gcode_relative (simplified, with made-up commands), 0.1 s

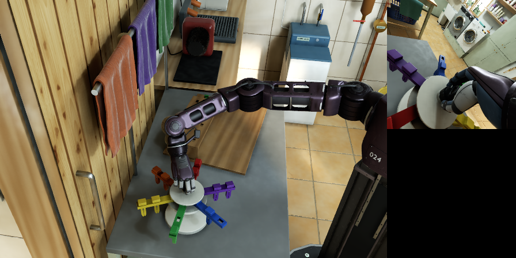R 514 -409 157, -1 0 -100, 38 93 0, 27, tips 12 18 104, 20 59 105, 6 56 106, -8 34 55, -17 33 50. Base. Camera 1052 212 1093, -51 -57 -65, -75 66 2

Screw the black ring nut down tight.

G91 G1 X-0.2 Y-1.0 Z-0.2 A-0.1 B0.0 C-9.5 S9.1
M100 (thumb) 0.0 1.0 0.0
M100 (ring) 0.0 0.0 -2.0
M100 (little) 0.0 0.0 -1.0
